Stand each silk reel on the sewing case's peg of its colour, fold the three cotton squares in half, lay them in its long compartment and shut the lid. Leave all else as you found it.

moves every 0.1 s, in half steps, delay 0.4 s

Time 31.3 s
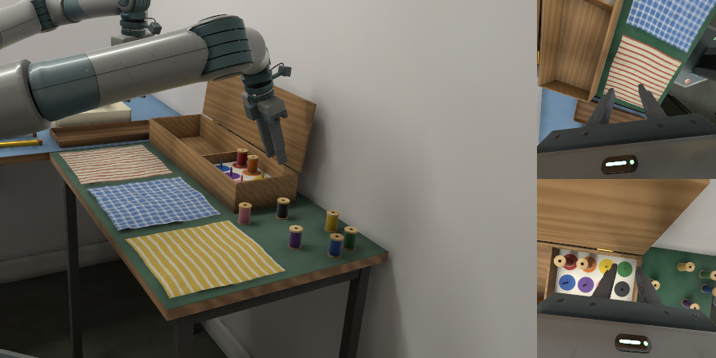C522 R516627601529594518552500415043e480545506 L412610657500600500453500412054e337561692

R562498412e505510438
R555498418
R549504429
R543510441
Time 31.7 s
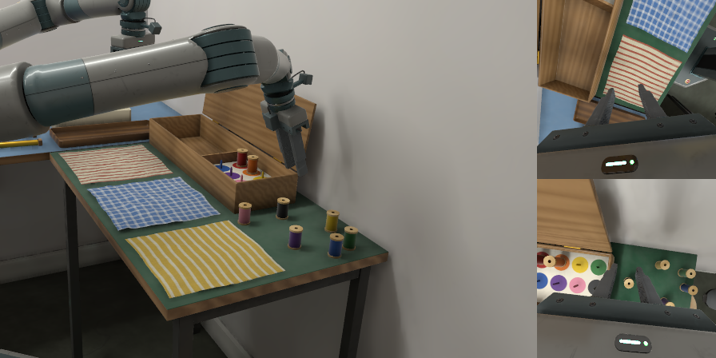C522 R528628585529594518552500415044e483547491 L412610657500600500453500412054e337561692

R537520456
R532530469
R525540484
R521548495
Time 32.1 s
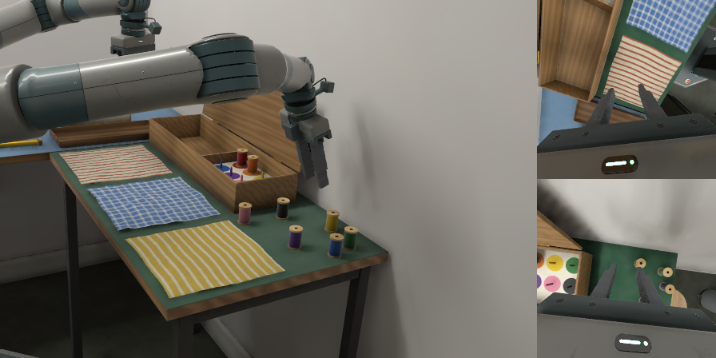C522 R538628571529594518553500415046e483549481 L412610656500600500453500412054e337561692

R516552502
R515554505
R512548507
R510542508
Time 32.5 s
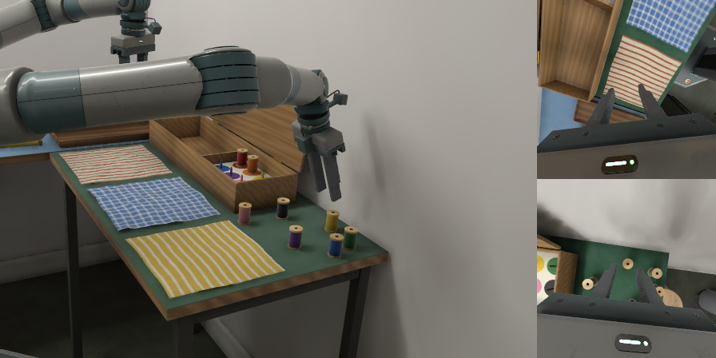C522 R544634566529594518552500415046e484554480 L412610656500600500453500412054e337561692

R506532506
R505522504
hold
hold
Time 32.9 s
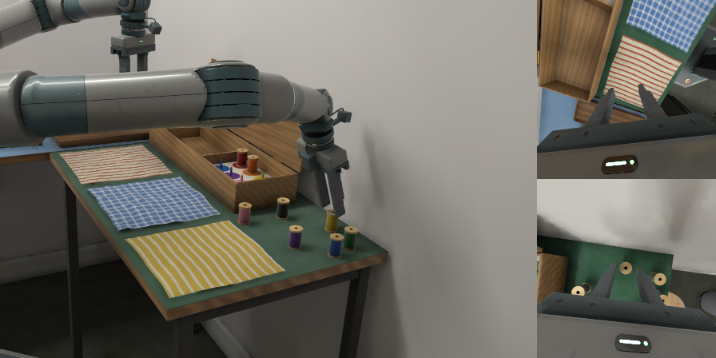C522 R547644567529594518552500415046e485559483 L412610656500600500453500412054e337561692

hold
R498498499500500500497
hold
R498498499500500500497
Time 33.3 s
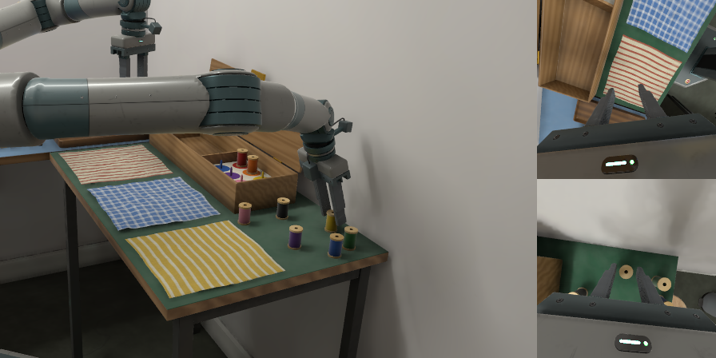C522 R548648568529594518552500415046e486561485 L412610656500600500453500412054e337561692

Re499498508
R499498497500500500497
hold
R498498499500500500497
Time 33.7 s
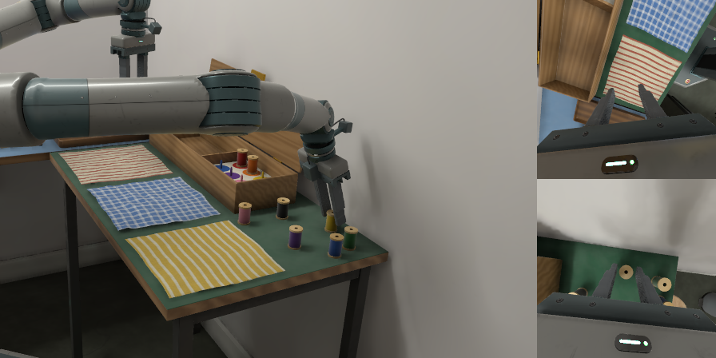C522 R548648568529594518552500415040e486561485 L412610656500600500453500412054e337561692

hold
R498496499501500498497
hold
R499498497500500500497
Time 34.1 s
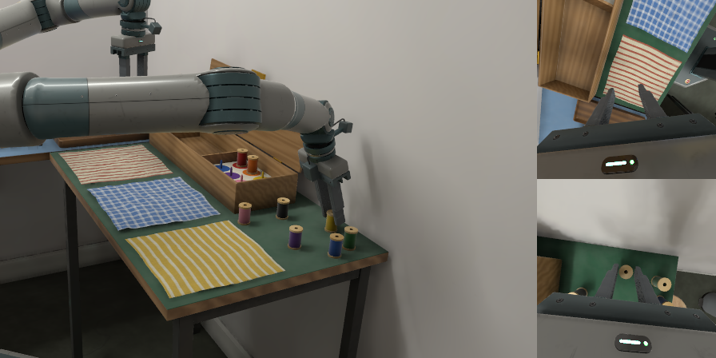C522 R548648568529594518552500415034e486561485 L412610656500600500453500412054e337561692

hold
hold
hold
hold
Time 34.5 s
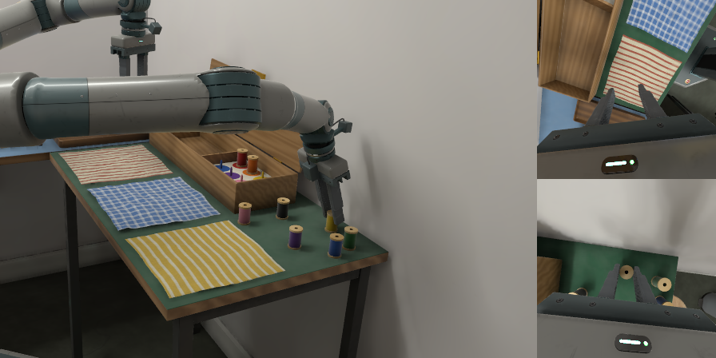C522 R548648568530594518552500415029e486560485 L412610656500600500453500412054e337561692

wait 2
R498490499
R496482499
R494464498
R491452495
R490434492
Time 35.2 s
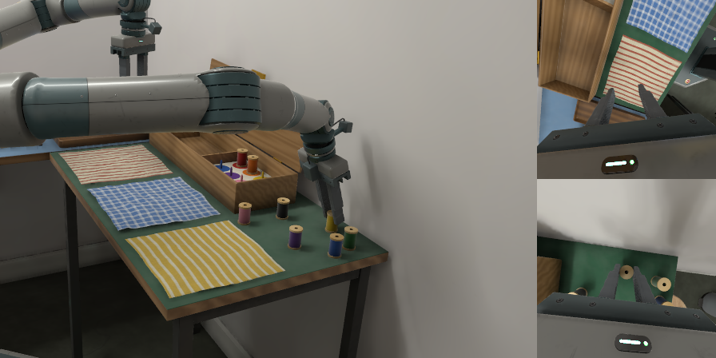C522 R548648567529594518552500415029e486561485 L412610656500600500453500412054e337561692

R488424491
R485416495
R478416501
R470428519e491460512
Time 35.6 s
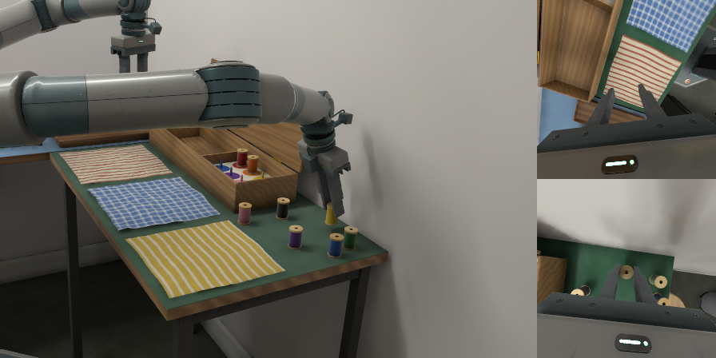C522 R547640567529594518552500415029e485557483 L412610656500600500453500412054e337561692

R459444538e494466530
R445468563e494472551
R437484579
R432494588
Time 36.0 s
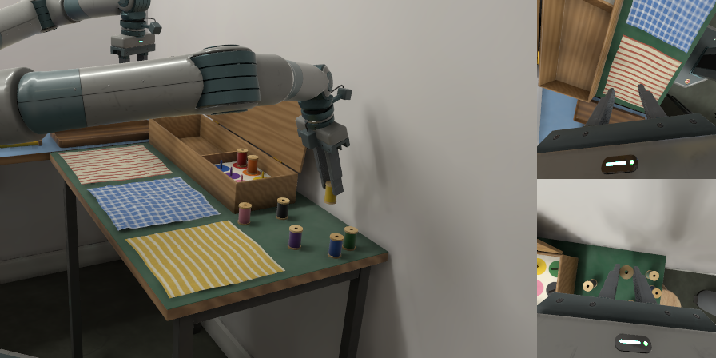C522 R544626567529594518552500415029e483549481 L412610656500600500453500412054e337561692

R431496592
R431496592
R431498592
R431500592e485494584
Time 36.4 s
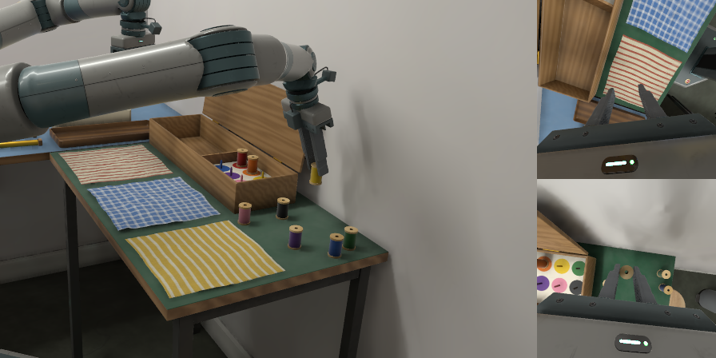C522 R533622580529594518552500415029e482545490 L412610657500600500453500412054e337561692

R433500591e481494587
R438498584
R443498575
R450500563
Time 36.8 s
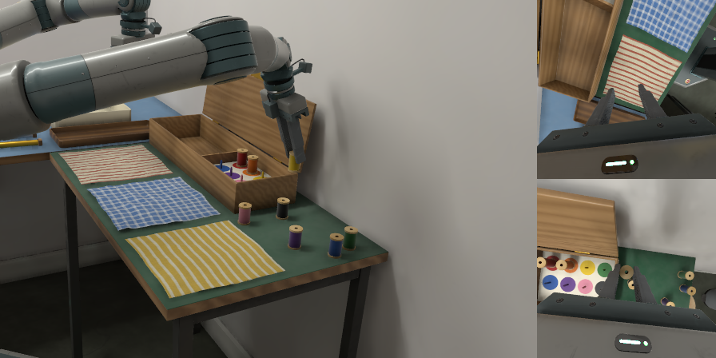C522 R521622597529594517552500415029e480543504 L412610657500600500453500412054e337561692

R458502551
R469512538
R478526526
R486536514
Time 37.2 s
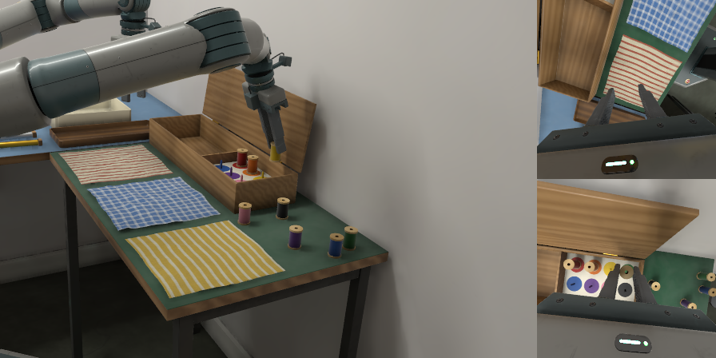C522 R511622612529594517552500415029e477542517 L412610657500600500453500412054e337561692

R494540504
R498534499
R499526497
hold
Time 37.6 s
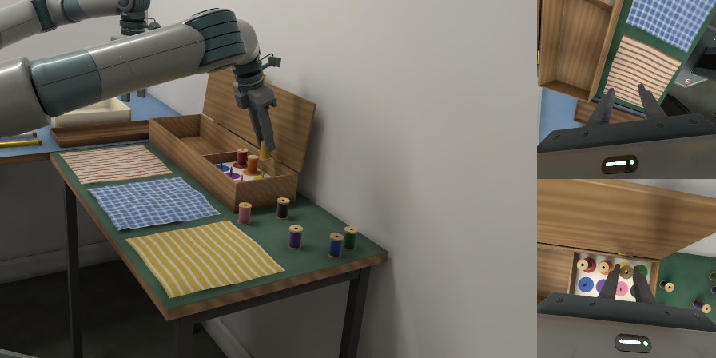C522 R506626618529594517552500415029e475544523 L412610657500600500453500412054e337561692

hold
hold
R499502497
R501506498
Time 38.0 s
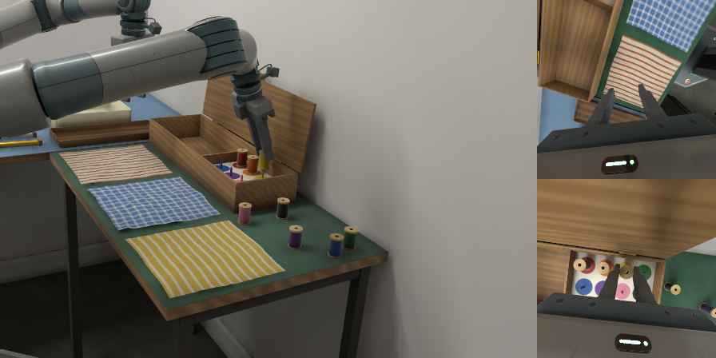C522 R506632618529594518552500415029e476547524 L412610657500600500453500412054e337561692

R500510500
R498512499
R498514499
R499518497
R499518497
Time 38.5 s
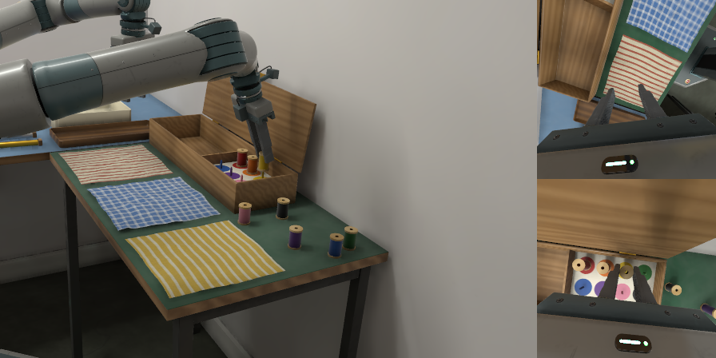C522 R506633618529594518552500415029e476548524 L412610657500600500453500412054e337561692

R499520497
R499516497
R499516497
R499510497
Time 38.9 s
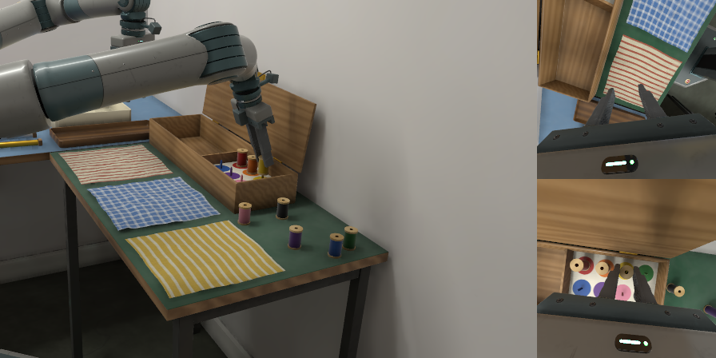C522 R506636619529594518552500415029e476550525 L412610657500600500453500412054e337561692

R499508497
hold
hold
hold
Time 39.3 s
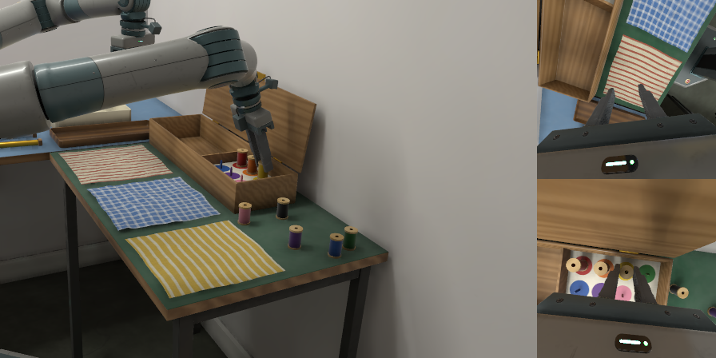C522 R506639619529594518552500415029e477552525 L412610657500600500453500412054e337561692

R499498497500500500507
hold
hold
hold
hold
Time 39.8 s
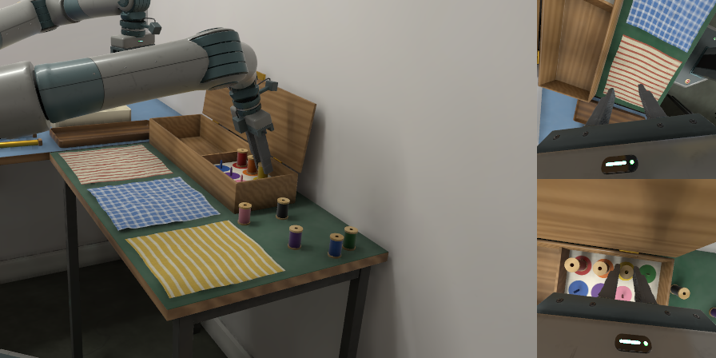C522 R506640619529594518552500415029e477552525 L412610657500600500453500412054e337561692

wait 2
R498494495
R496488494e497492501
R494478494
R492472493
R492470493
R492470493
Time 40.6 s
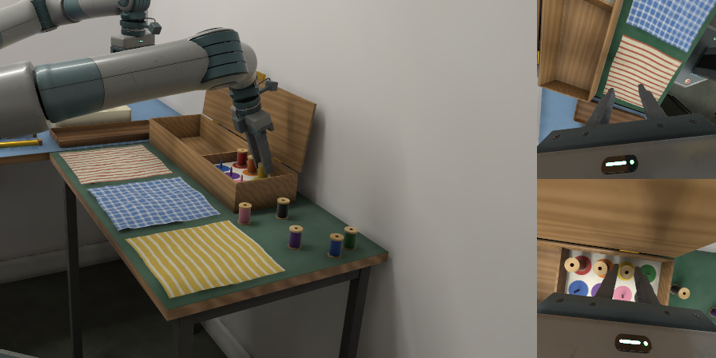C522 R506640618529594517552500415036e477551525 L412610657500600500453500412054e337561692

R492476493
R494482494
hold
R499494497
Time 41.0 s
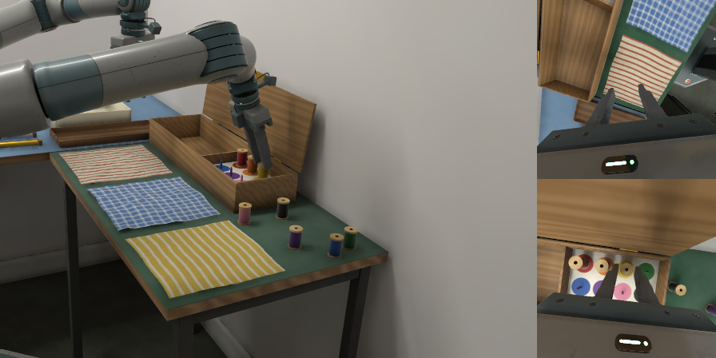C522 R505635618529594518552500415036e476548524 L412610657500600500453500412054e337561692

hold
hold
R501494492
R505488487501500498503
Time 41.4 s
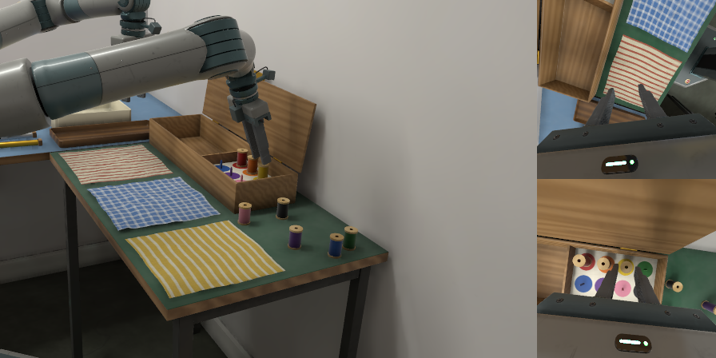C522 R504633617529594518552500415036e476546523 L412610657500600500453500412054e337561692

R512480479
R517474472
R524474458
R531478445
R540486431
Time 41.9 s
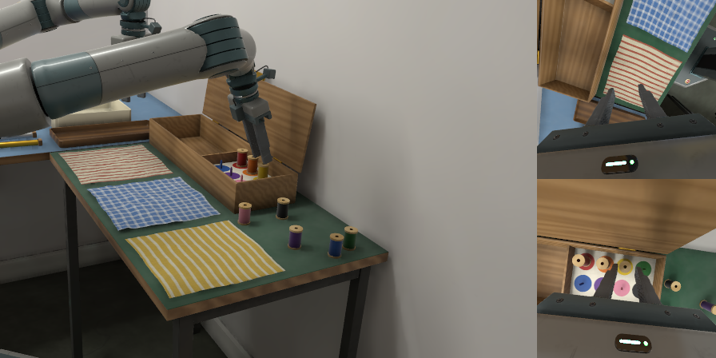C522 R505631616530594518552499415039e476545521 L412610657500600500453500412054e337561692

R547492423499500502503
R552498415e515502429
R557500408
R558500404
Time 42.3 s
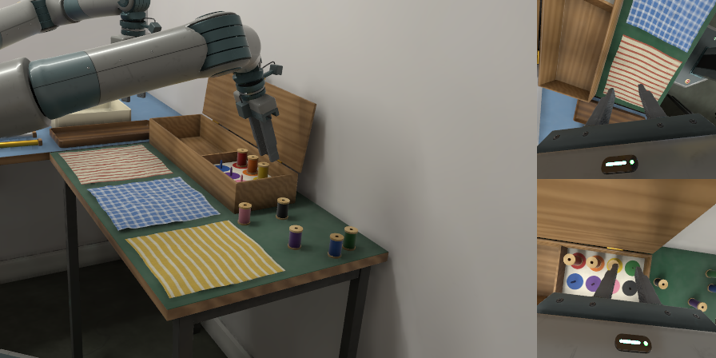C522 R510627607530594518552500415039e479544512 L412610657500600500453500412054e337561692

R556500403
R558500404
R558500404
R558500406e503512429
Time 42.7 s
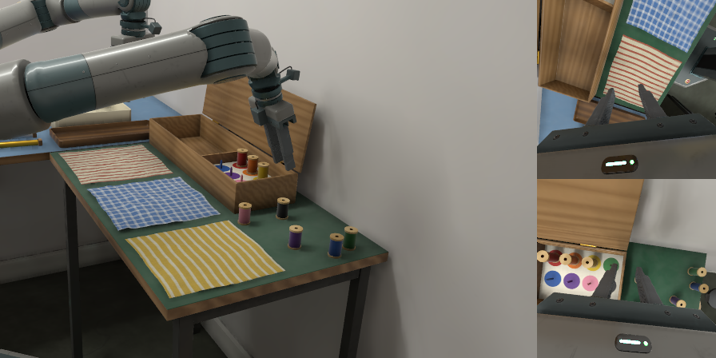C522 R520627591529594518553500415042e481544498 L412610657500600500453500412054e337561692

R558500406500500500503e499510432
R558498406
R558498406
R553498413
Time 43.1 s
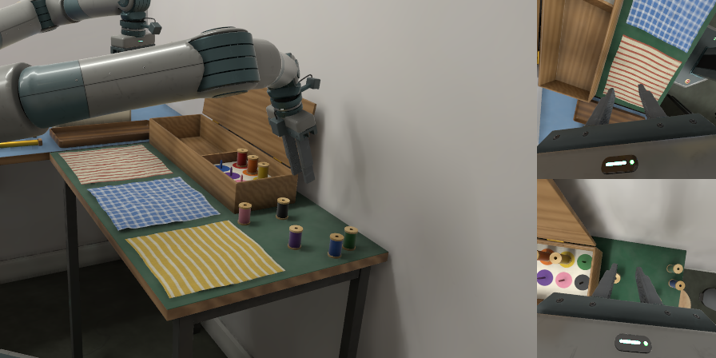C522 R531628574529594518553500415042e483546483 L412610656500600500453500412054e337561692

R548500420
R542504432
R538510443 L498498499
R532520458
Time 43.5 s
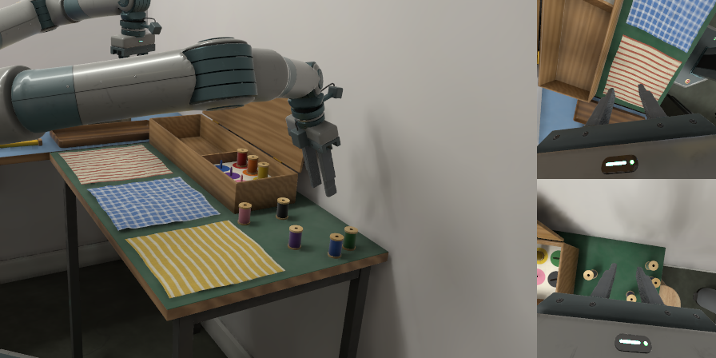C522 R542628558529594518553500415045e482549471 L412610656500600500453500412054e337561692

R530532470
R524542485
R520548497e508524520
R516552504e508524524
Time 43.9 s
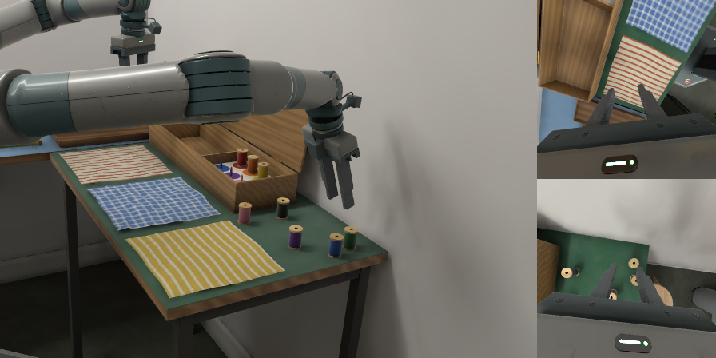C522 R549630547528594518553500415045e482552465 L412610656500600500453500412054e337561692

R512550507
R511548506
R511542506
R509532505
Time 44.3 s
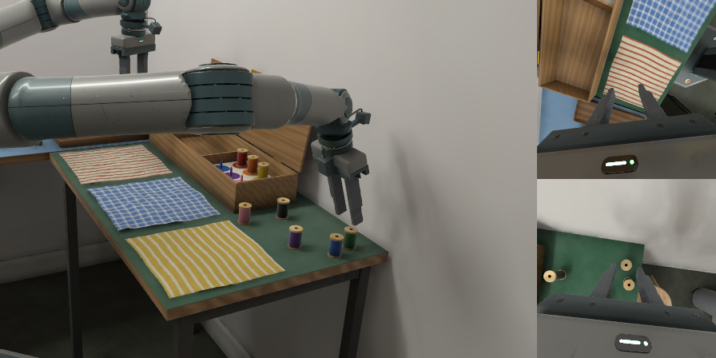C522 R553638545529594518553500415045e483556467 L412610656500600500453500412054e337561692

R505520504501500498500
hold
hold
R498498499
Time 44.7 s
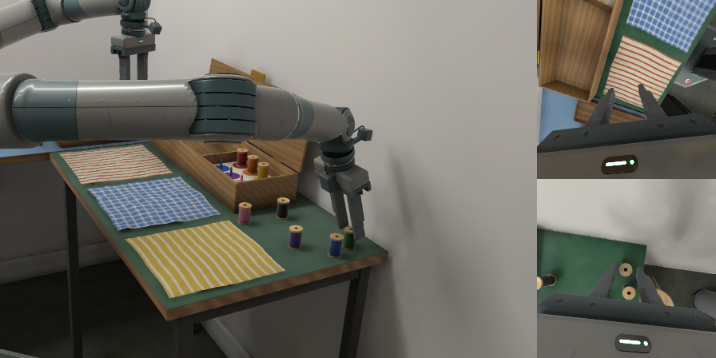C522 R556647547529594518553500415045e484561470 L412610656500600500453500412054e337561692

hold
R498498499500500500497
hold
R498498499500500500497
hold
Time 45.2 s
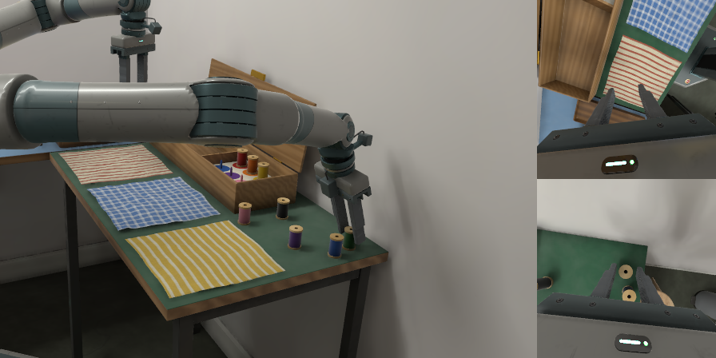C522 R556648547529594518553500415045e485562470 L412610656500600500453500412054e337561692

R498498499500500500497
hold
R498496499500500500497
hold
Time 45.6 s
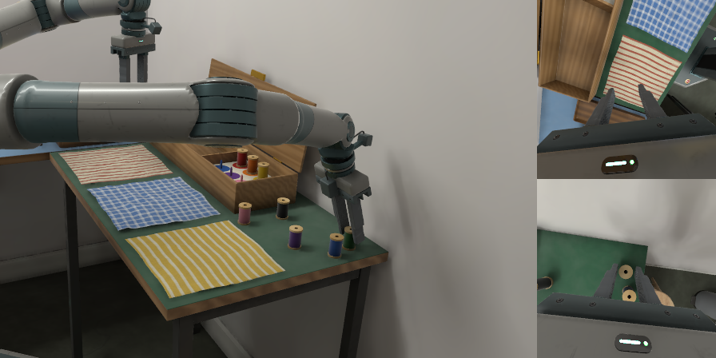C522 R556648547529594518553500415040e485562470 L412610656500600500453500412054e337561692

R498496499500500500497
hold
R498498499500500500497
hold
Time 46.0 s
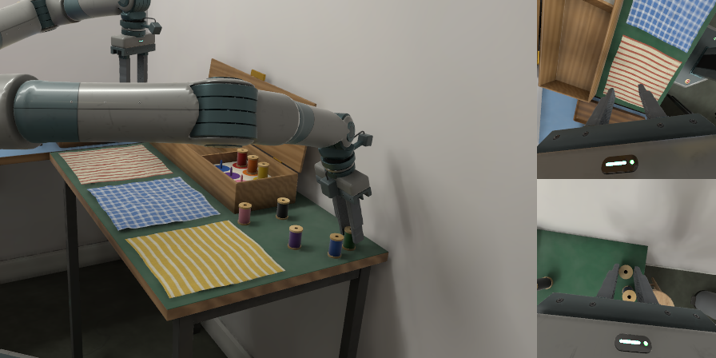C522 R556648547529594518553500415034e485562470 L412610656500600500453500412054e337561692

R498498499500500500497
hold
hold
hold
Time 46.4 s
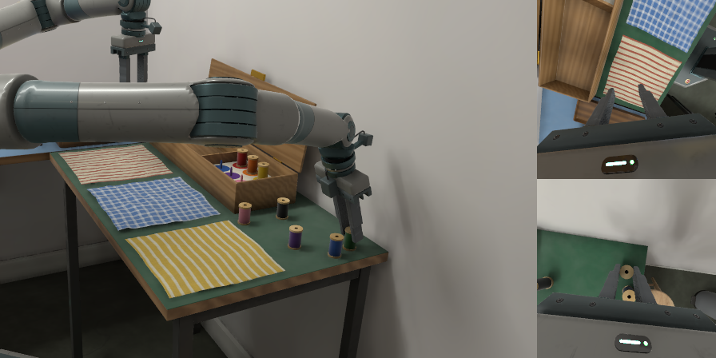C522 R556648547529594518553500415029e485562471 L412610656500600500453500412054e337561692

hold
hold
R496498501
hold
hold
R497498501
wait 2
R498490499
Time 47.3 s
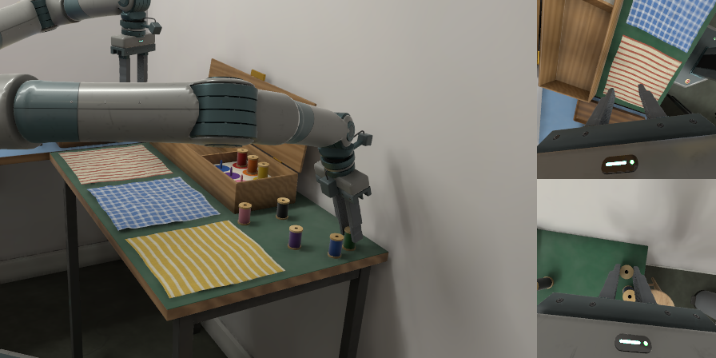C522 R556648547529594518553500415029e485562471 L412610656500600500453500412054e337561692

R498482499
R498466499
R498452499
R498436499
R496426499
R496416501e493462502
R492416505e492460505
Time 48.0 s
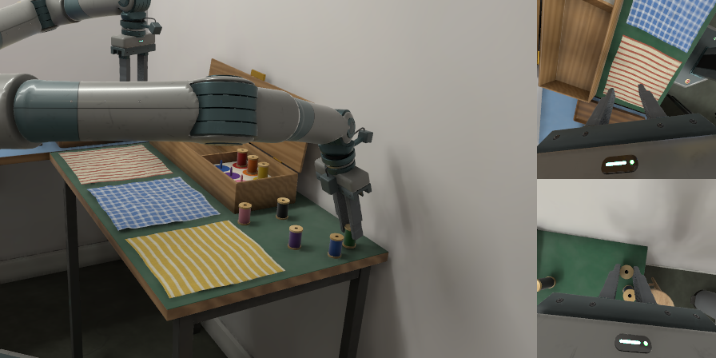C522 R556644547529594518553500415029e484559470 L412610656500600500453500412054e337561692

R479426522
R465442543
R451466565
R443482579
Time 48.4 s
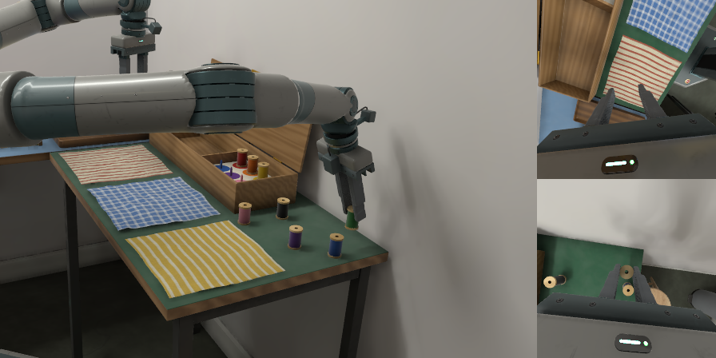C522 R556631547529594518553500415029e483553469 L412610656500600500453500412054e337561692

R436494588
R434496589e500482564
R431498590
R431498592
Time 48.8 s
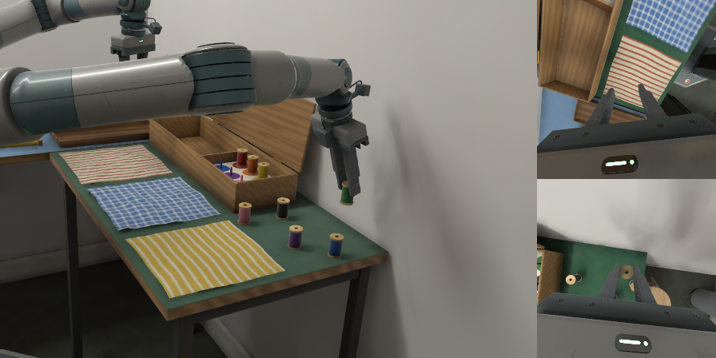C522 R549622556529594518553500415029e483548474 L412610656500600500453500412054e337561692

R431500592
R433500591
R434498589
R434496587e488488579
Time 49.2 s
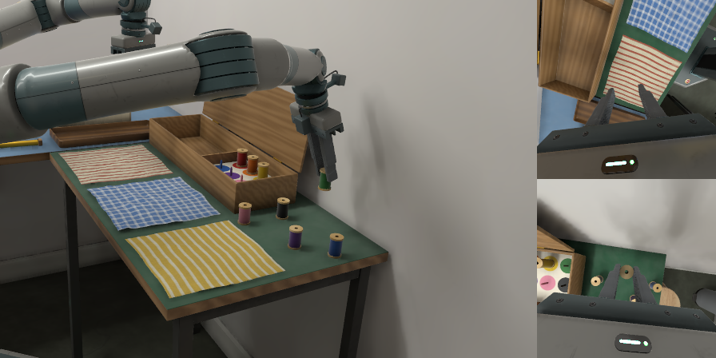C522 R538622572529594518553500415029e482544485 L412610656500600500453500412054e337561692

R438496582
R446498572
R455500560
R463506548
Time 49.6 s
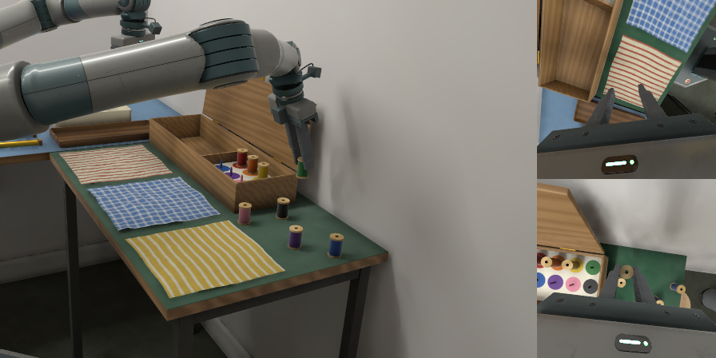C522 R526622589529594517553500415029e481543498 L412610656500600500453500412054e337561692

R473514535
R481526523
R489536513
R494540504
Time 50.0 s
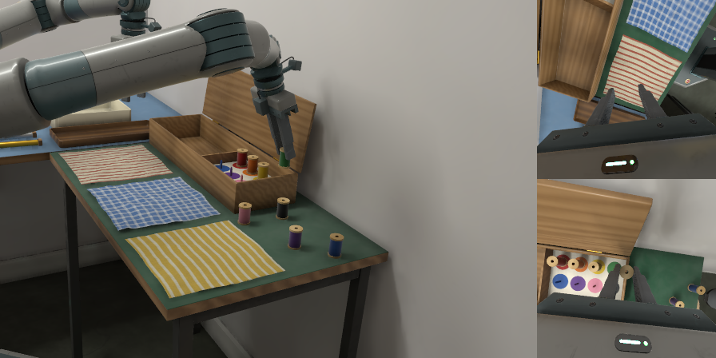C522 R517622602529594517553500415029e479542509 L412610657500600500453500412054e337561692

R498534499
R499524497
hold
hold
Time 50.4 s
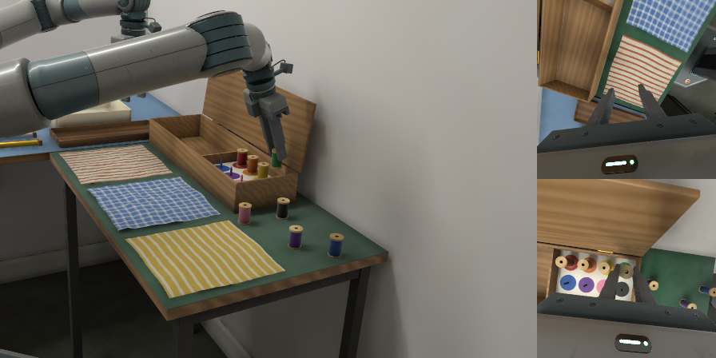C522 R513628606529594517553500415029e479545513 L412610657500600500453500412054e337561692

hold
hold
hold
R499498496
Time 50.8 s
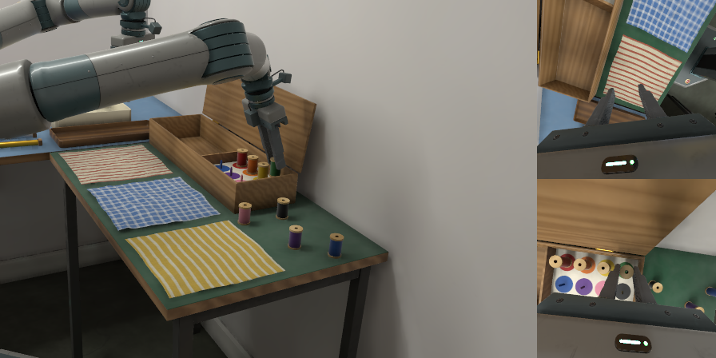C522 R513632606529594518553500415029e479546513 L412610657500600500453500412054e337561692

hold
R499498496
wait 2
R499502497
R500506500
R500510500
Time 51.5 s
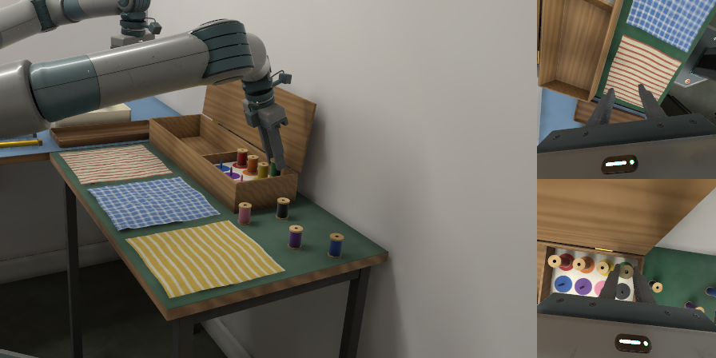C522 R514632606529594518553500415029e479546512 L412610657500600500453500412054e337561692

R500512500
R498514499
R499516497
R499518497
R499520497
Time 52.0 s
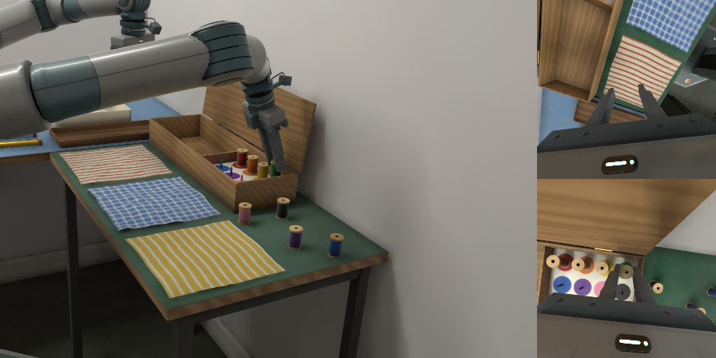C522 R514634606529594518553500415029e480548513 L412610657500600500453500412054e337561692

R499518497
R499514497
R499510497
R499506497
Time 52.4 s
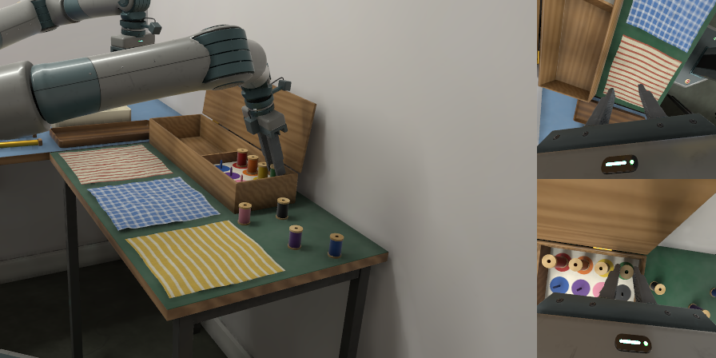C522 R514637606529594518553500415029e480549513 L412610657500600500453500412054e337561692

hold
hold
hold
R499498497501500498508
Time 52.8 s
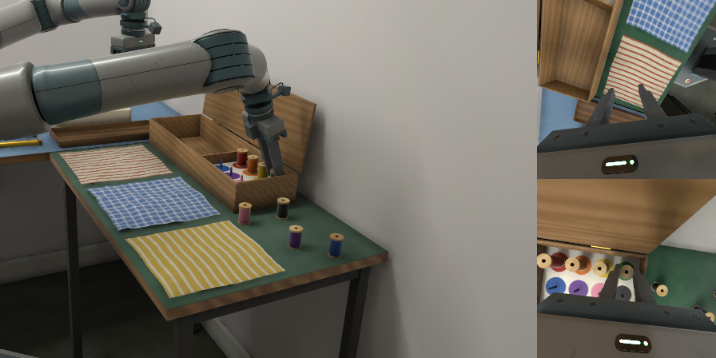C522 R514640606529594518553500415029e480551514 L412610657500600500453500412054e337561692

hold
hold
hold
hold
hold
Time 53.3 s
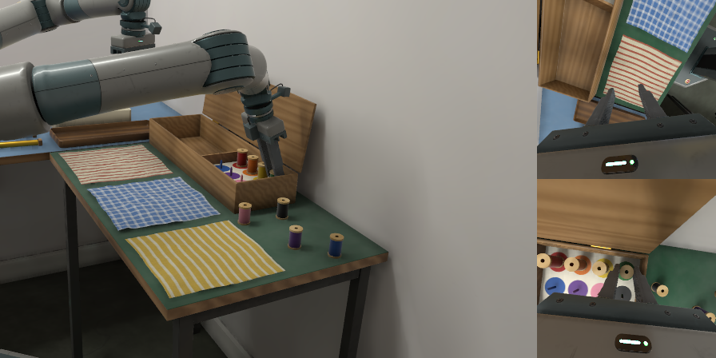C522 R514640606529594518553500415037e480551514 L412610657500600500453500412054e337561692

R498496499
R497492497
R495484496e497490503
R492476493
R490470492
R488470491
R492472493
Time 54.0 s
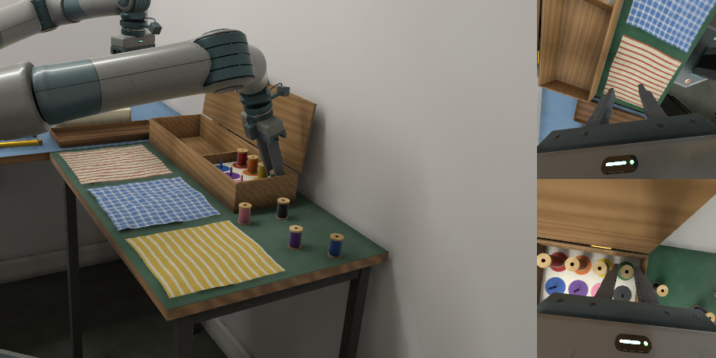C522 R513639606530594518553500415037e480550513 L412610657500600500453500412054e337561692

R493478495
R495486496
hold
hold
